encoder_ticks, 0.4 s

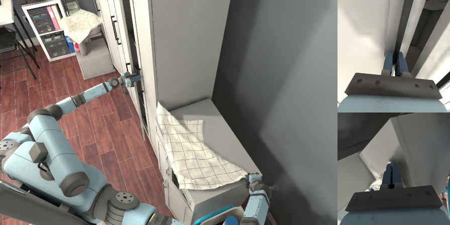R joints 50 94 -76 85 142 -34 22, 511 -730 917, 64 31 -70, -63 -31 -71, 2. L joints 61 20 -61 58 -78 11 -45, 892 112 983, 77 -62 -13, 62 78 0, 10. Torso joints 288. Camera -128 -565 2162, 55 25 -79, 40 -92 -1
2611,3115,1185,3018,3666,1662,2294,2,2744,2274,1355,2708,1160,2170,1538,10,288

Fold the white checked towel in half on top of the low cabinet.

2611,3115,1184,3017,3669,1663,2291,0,2826,2321,1160,2745,1076,2062,1784,5,288
